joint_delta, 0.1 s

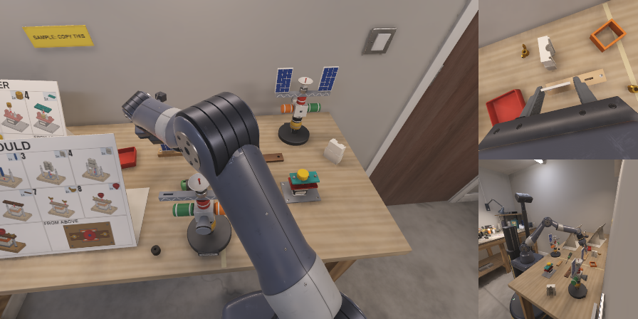R joints -37 50 56 158 -51 46, 632 347 978, 49 0 -87, 1 -100 0, 60. Torso joints 485. Base. Head -5 47. Camera 21 148 1510, 68 -6 -73, -9 -100 0

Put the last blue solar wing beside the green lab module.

R504515493499510500500 B500500500 E500500
